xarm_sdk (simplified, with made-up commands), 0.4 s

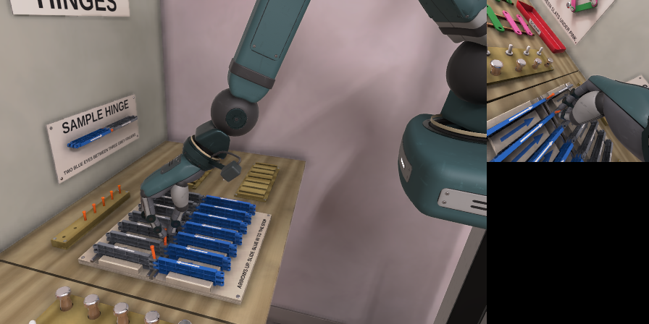R 509 260 69, 0 0 -100, 88 47 0, 0, tips 15 41 124, 23 53 125, 7 52 125. Base. Camera 215 647 414, 34 -85 -41, -92 -39 4
arm.set_servo_cartesian([509.1, 259.9, 69.2, 179.9, -0.1, 118.2])
arm.set_gripper_position(0)
arm.move_thumb(15.4, 40.6, 124.2)
arm.move_index(23.4, 53.2, 125.2)
arm.move_middle(6.7, 51.9, 125.1)
base.move(0.0, 0.0, 0.0)

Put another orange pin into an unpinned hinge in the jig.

arm.set_servo_cartesian([508.5, 262.2, 68.5, 179.9, -0.1, 118.5])
arm.move_thumb(15.6, 43.7, 122.8)
arm.move_index(23.0, 51.5, 124.6)
arm.move_middle(6.6, 50.6, 124.5)
base.move(0.1, 0.0, 0.0)
